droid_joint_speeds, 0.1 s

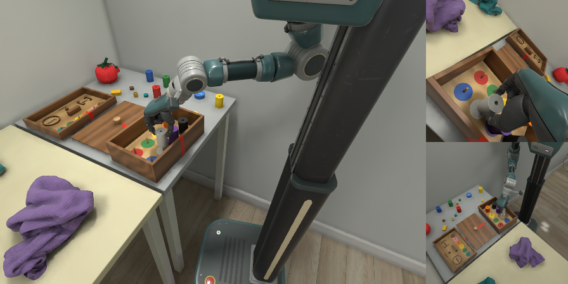R joints -24 13 -22 117 -16 -58 31, 332 -87 96, -1 0 -100, 100 -1 -1, 18, tips 15 24 124, 15 68 125, 7 45 63, -10 43 56, -22 42 51. Torso joints 902. Base. Camera 86 416 550, 12 -73 -67, -98 -18 3

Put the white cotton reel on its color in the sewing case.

[0.01, 0.00, 0.00, -0.01, 0.01, 0.00, 0.00, 0.97, 0.000, 0.000, 0.000, 0.000, 0.000, 0.000, 0.000, 0.000, 0.000, 0.000, 0.000, 0.000, 0.000, 0.000, 0.000, 0.000, 0.000, 0.000, 0.00]
